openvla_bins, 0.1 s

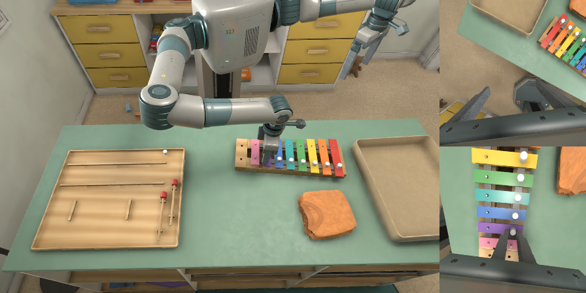R 174 40 959, 1 57 82, -15 81 -56, 22. L 517 -300 970, 1 57 82, -79 50 -34, 128. Base. Camera 1658, -1 -57 -82

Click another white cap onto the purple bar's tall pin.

129 126 125 128 128 128 44 128 128 128 128 128 128 255 128 128 128
